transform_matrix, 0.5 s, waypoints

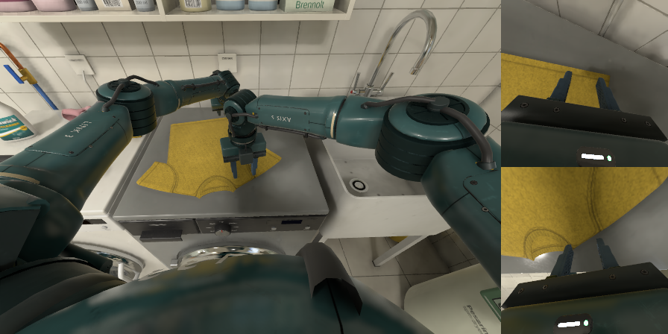R 447 153 49, 0 -1 -100, 52 -86 0, 45. L 732 330 53, 52 31 -79, 51 -86 -1, 46. Base. Head 18 47. Camera 105 24 467, 65 21 -74, 31 -95 0
right matrix: 0.857 0.515 -0.002 0.447 0.515 -0.857 -0.006 0.153 -0.005 0.004 -1.000 0.049; gripper: 0.045
left matrix: 0.685 0.510 0.520 0.732 0.402 -0.860 0.315 0.330 0.608 -0.007 -0.794 0.053; gripper: 0.046
base: 0.000 0.000 0.000
head: 0.310 0.826

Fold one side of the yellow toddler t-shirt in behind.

right matrix: 0.854 0.521 0.003 0.451 0.521 -0.854 -0.004 0.166 0.001 0.005 -1.000 0.043
left matrix: 0.666 0.511 0.544 0.746 0.390 -0.860 0.330 0.338 0.636 -0.008 -0.772 0.046
base: -0.001 0.000 0.000
